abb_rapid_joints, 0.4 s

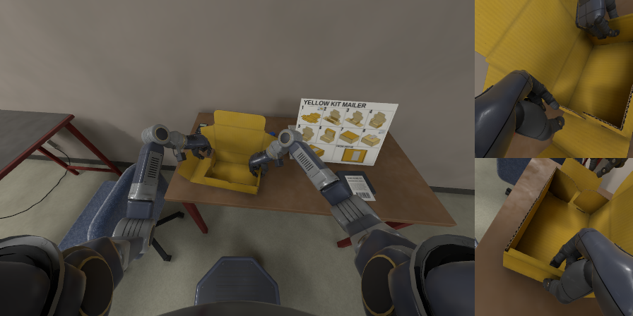R joints 29 46 -60 68 69 -81 -48, 497 -90 44, -20 -4 -98, 26 96 -9, 3, tips 13 28 123, 18 45 119, 6 46 63, -10 44 55, -22 42 50. L joints 28 35 -30 82 50 -81 -46, 557 143 115, 9 -10 -99, -58 80 -14, 4, tips 14 -33 124, 16 -61 125, 6 -44 74, -10 -40 65, -22 -40 58. Torso joints 610. Base. Head 0 52. Camera 107 -1 665, 62 0 -78, 0 -100 0
T_ROB_R: MoveAbsJ [29.4,46.4,-60.0,68.1,69.1,-81.0,-47.8], vmax, fine, tool0;
T_ROB_R: g_MoveTo 3.0;
T_ROB_R: Set_thumb [13.1,27.6,123.2];
T_ROB_R: Set_index [18.3,44.9,119.2];
T_ROB_R: Set_middle [6.1,46.2,63.4];
T_ROB_R: Set_ring [-9.9,43.7,55.3];
T_ROB_R: Set_little [-21.9,41.7,50.4];
T_ROB_L: MoveAbsJ [27.6,34.9,-29.7,82.0,50.4,-80.7,-45.7], vmax, fine, tool0;
T_ROB_L: g_MoveTo 4.3;
T_ROB_L: Set_thumb [14.4,-32.9,124.2];
T_ROB_L: Set_index [15.6,-60.5,125.3];
T_ROB_L: Set_middle [6.2,-43.8,74.1];
T_ROB_L: Set_ring [-9.9,-40.1,65.0];
T_ROB_L: Set_little [-22.0,-39.8,58.0];
Set_torso [609.7];
Set_base [0.0,0.0,0.0];
Set_head [-0.1,51.5];

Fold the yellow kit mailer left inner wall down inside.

T_ROB_R: MoveAbsJ [29.4,45.7,-60.0,67.1,69.4,-80.3,-49.0], vmax, fine, tool0;
T_ROB_R: g_MoveTo 0.1;
T_ROB_R: Set_thumb [18.6,61.6,109.5];
T_ROB_R: Set_index [21.8,30.5,110.7];
T_ROB_R: Set_middle [6.0,46.6,64.0];
T_ROB_R: Set_ring [-10.0,43.5,55.8];
T_ROB_R: Set_little [-21.4,41.7,50.3];
T_ROB_L: MoveAbsJ [31.4,48.5,-28.3,62.4,60.7,-93.5,-68.6], vmax, fine, tool0;
T_ROB_L: g_MoveTo 17.5;
T_ROB_L: Set_thumb [15.1,-22.6,124.1];
T_ROB_L: Set_index [15.4,-71.3,125.2];
T_ROB_L: Set_middle [6.1,-43.7,74.4];
T_ROB_L: Set_ring [-9.9,-40.1,66.1];
T_ROB_L: Set_little [-21.2,-39.3,59.5];
Set_base [0.1,-0.1,0.0];
